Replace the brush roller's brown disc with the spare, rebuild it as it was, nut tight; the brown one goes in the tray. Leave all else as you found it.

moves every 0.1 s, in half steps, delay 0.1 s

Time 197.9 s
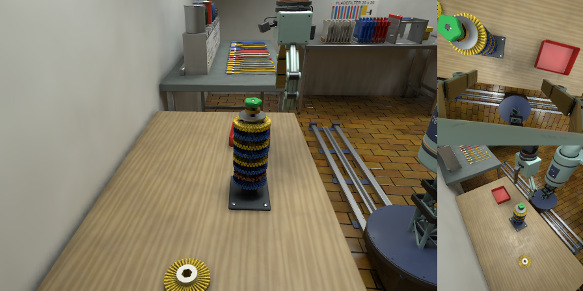C529 R546577454500600500506500600176e624404467

hold
R500492500
R500478500
R500452500
R499428497500500500490
R490418488
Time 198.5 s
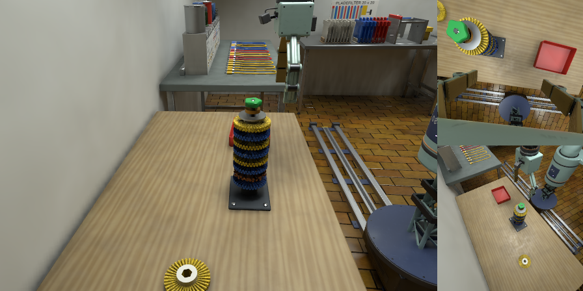C529 R546569454500600500506500600176e627402468

R474424471501500498473
R458442452
R447460436501500498475
R439472428
R435478427500500500476
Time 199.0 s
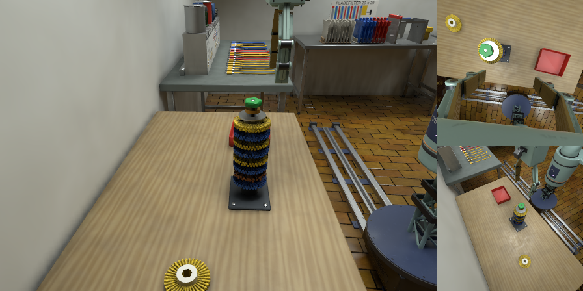C529 R537552442500600501506499600133e632399464

R437478430
R440480431497500501487
R452484444
R466490460
R480496478
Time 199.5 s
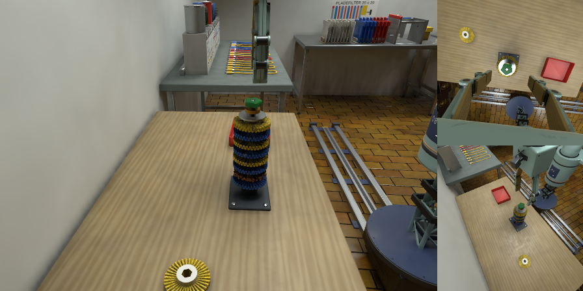C529 R522546425501600501507499600110e622408455

R492498493
hold
hold
hold
hold
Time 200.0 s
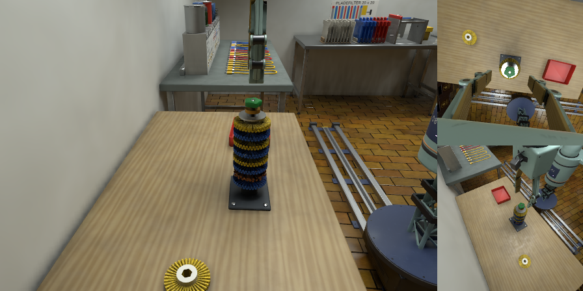C529 R520546424501600500507500600110e621409454

R500506500499494502494
R499514497500488500478
R499526497500480500500
R498536499500472500476
R500538500500470500500
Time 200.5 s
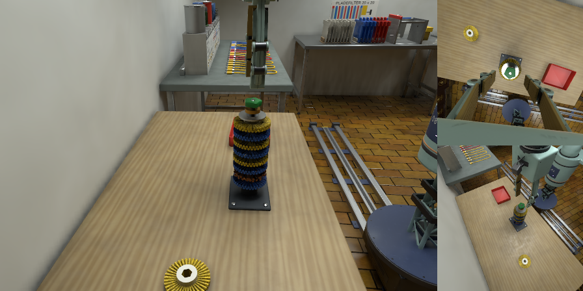C529 R520550423500600500495500600085e620410453

R498538499500472500489
R500542500500480500500
R500542500499488502500
R500538500499494502500
R500530500
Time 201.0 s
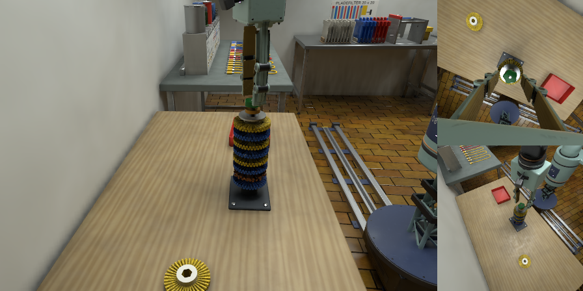C529 R520561423500600500475500597068e616414452

R500518500
hold
hold
R500498500500500500460
hold
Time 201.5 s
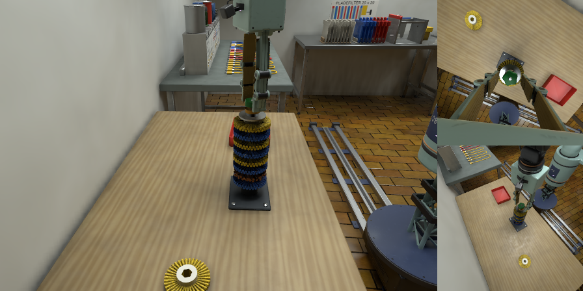C529 R520564423500600500475500597068e615416452

hold
hold
hold
hold
hold
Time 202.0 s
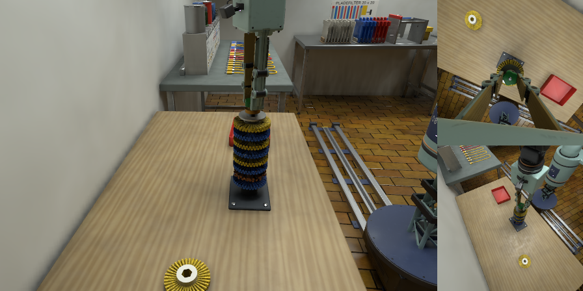C529 R520564423500600500475500597041e615416452

hold
R500500500500466500500
R500500500500432500500
R500500500500420500500
R500500500500420500500
R500500500500420500500
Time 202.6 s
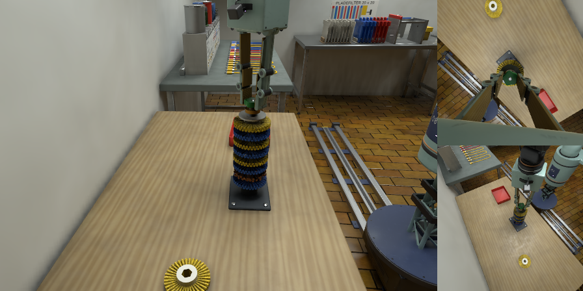C529 R520564423500600500433500574041e615416452

R500500500500418500500
R501500498500418500500
R501500498500420500500
R501500498500420500500
R500500500500420500500
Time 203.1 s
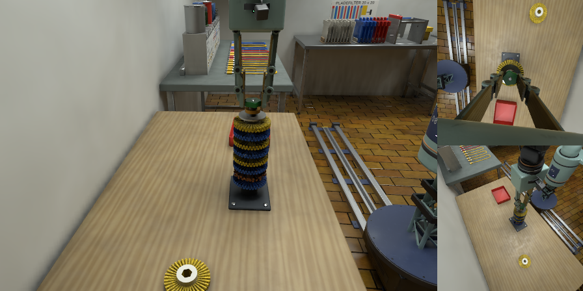C529 R520564423500600500400500506041e615416452

R500500500500420500500
R501500498500418500500
R501500498500418500500
R503500499500420500500
R502500501500420500500
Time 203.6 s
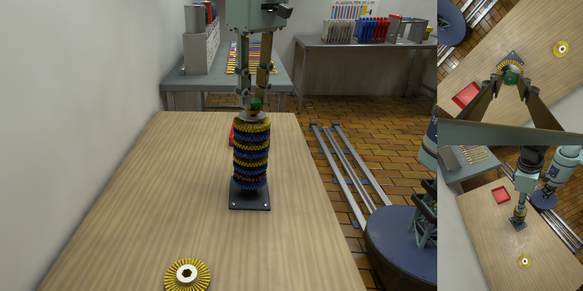C529 R519564423500600500425500434041e615416452

R502500501500420500500
R503500499500418500500
R503500499500418500500
R503500499500422500500
R502500501500448500500
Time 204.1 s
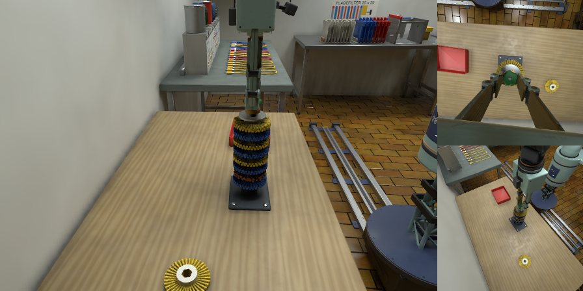C529 R519564423500600500492500400041e615416452

R502500501500480500500
hold
hold
R502500501500502500517
hold
hold
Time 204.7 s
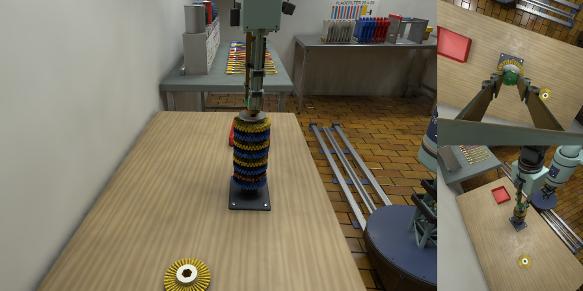C529 R519564423500600500508500400042e615416452

hold
R500500500500512500500
R500500500500544500500
R500500500500572500500
R500500500500582500500
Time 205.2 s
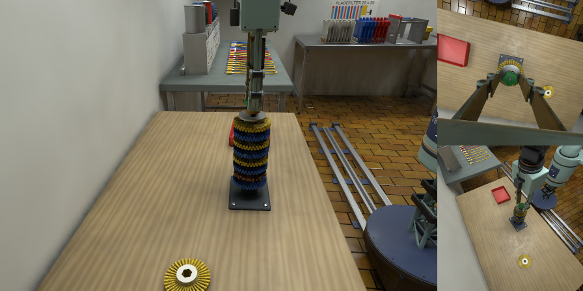C529 R520564423500600500493500400058e615416452

R500500500500582500500
R500500500500580500500
R500500500500580500500
R500500500500580500500
R500500500500582500500
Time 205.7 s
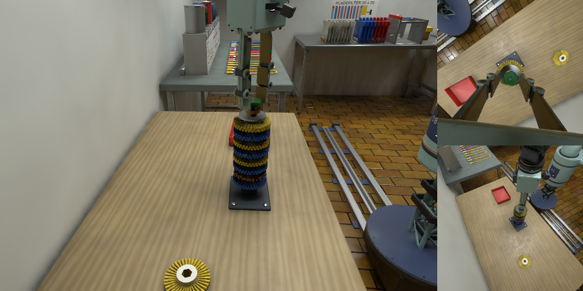C529 R520564423500600500425500434058e615416452

R500500500500582500500
R500500500500580500500
R500500500500580500500
R500500500500580500500
R500500500500580500500
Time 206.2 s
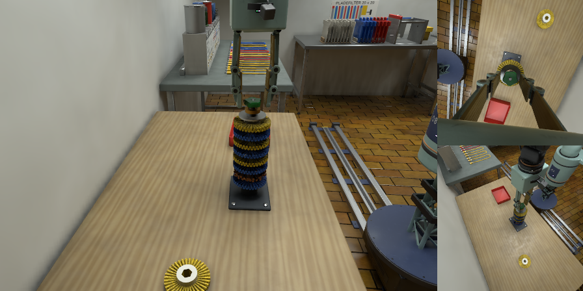C529 R520564423500600500400500505058e615416452

R500500500500580500500
R500500500500580500500
R500500500500582500500
R500500500500580500500
R500500500500580500500
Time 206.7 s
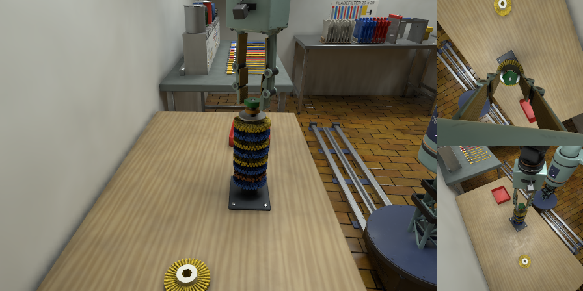C529 R520564423500600500438500579058e615416452

R500500500500580500500
R500500500500580500500
R500500500500580500500
R500500500500582500500
R500500500500582500500
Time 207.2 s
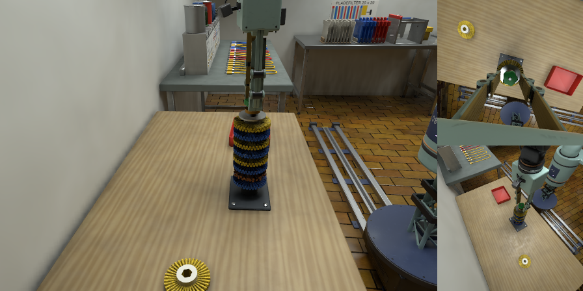C529 R520564423500600500503500600058e615416452

R500500500500580500500
R500500500500580500500
R500500500500580500500
R500502500500580500500
R500500500500580500500
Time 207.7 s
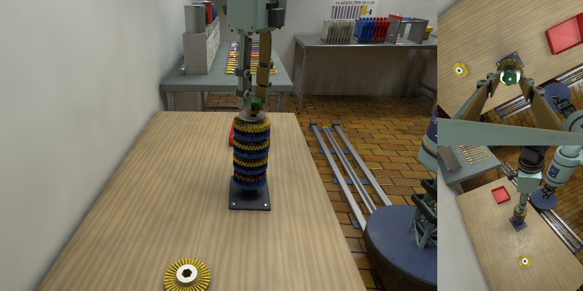C529 R520564423500600500572500569058e615416452

R500500500500580500500
R500500500499582502500
R500500500499580502500
R500500500500580500500
R498500499500580500500
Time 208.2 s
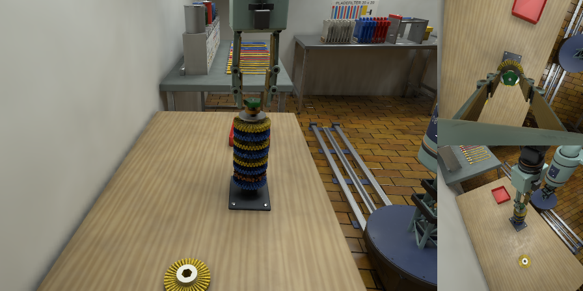C529 R520564423500600500600500499058e615416452

R498500499500580500500
R500500500500578500500
R500500500500568500500
R500500500500552500500
R502500501500526500500
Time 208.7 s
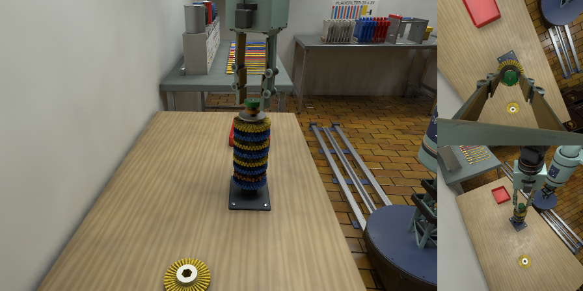C529 R519564423500600500573500432058e615416452

R500500500
hold
R500500500500500500470
hold
hold
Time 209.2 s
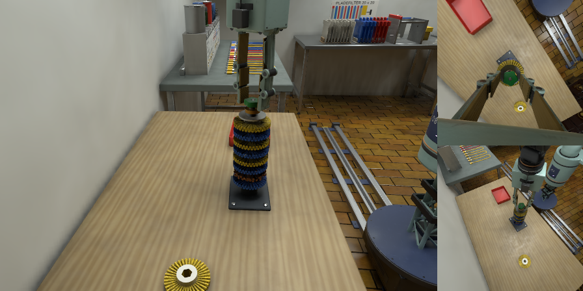C529 R520564423500600500565500424054e615416452

hold
hold
hold
R500500500500488500500
R500500500500458500500
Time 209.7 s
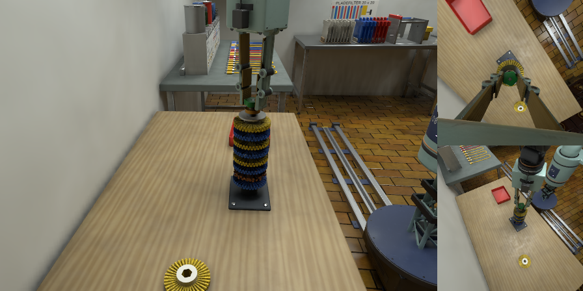C529 R520564423500600500565500424041e615416452

R500498500500432500500
R500498500500420500500
R500498500500418500500
R500498500500420500500
R500498500500420500500
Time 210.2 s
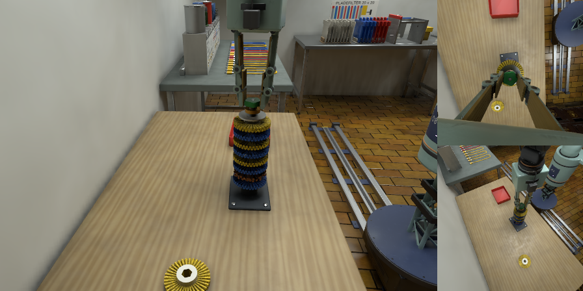C529 R520564423500600500597500474041e615416452

R500498500500420500500
R500498500500420500500
R500498500500418500500
R500498500500418500500
R500498500500420500500
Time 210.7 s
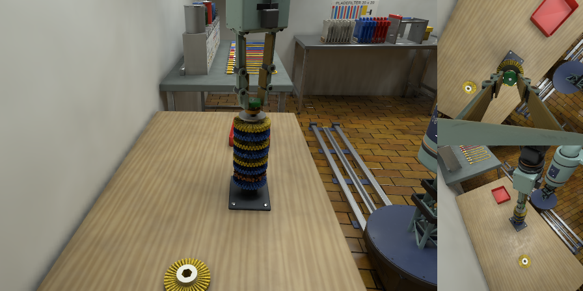C529 R520564423500600500587500549041e615416452

R500498500500420500500
R500498500500420500500
R500498500500420500500
R500498500500418500500
R500498500500418500500
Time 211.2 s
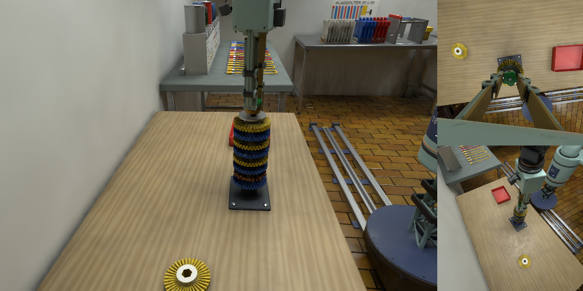C529 R520564423500600500528500596041e615416452

R500498500500420500500
R500498500500420500500
R500498500500420500500
R500498500500420500500
R500498500500418500500
